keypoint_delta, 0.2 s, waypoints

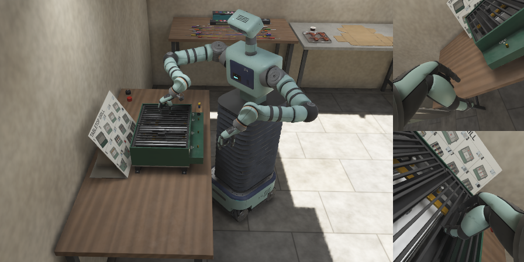R -166 1007 1549, -1 100 0, -100 -1 2, 19, tips 16 18 105, 17 60 105, 5 38 53. L 146 965 1190, 0 100 0, 94 0 34, 31, tips 13 -9 105, 12 -69 106, 5 -36 62. Base. Camera 1176, 1 59 81, 100 -1 0

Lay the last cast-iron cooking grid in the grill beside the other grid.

R500500500485500501515500500t502527491i499475491m500500501 L499500500t500500500i500500500m500500500 B500500500
